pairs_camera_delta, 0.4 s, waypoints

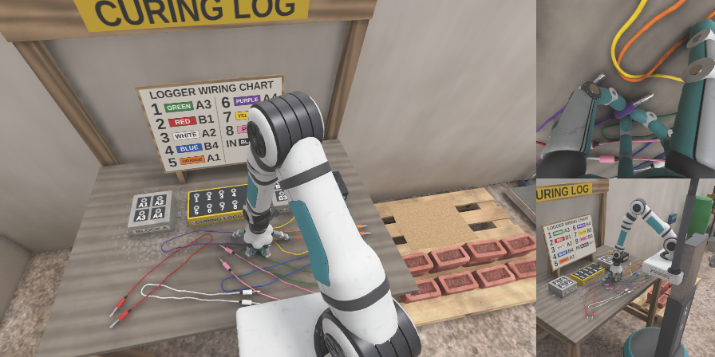R -33 256 956, 0 64 77, -6 76 -64, 12, tips 0 -13 133, 110 -36 131, 8 12 132, -8 12 132, -106 -34 135. Base. Camera 896, 0 -65 -76

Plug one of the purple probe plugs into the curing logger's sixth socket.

position x=+0 y=-22 z=-26 rotation rx=-0.3 ry=+0.0 rz=+0.0 grip=-12 thumb thumb_x=+0 thumb_y=+6 thumb_z=-4 index index_x=-10 index_y=+3 index_z=+8 middle middle_x=-3 middle_y=-5 middle_z=-3 ring ring_x=+3 ring_y=-5 ring_z=-3 little little_x=+9 little_y=+3 little_z=+6 | base forward=+0 left=+0 turn_left=+0.0
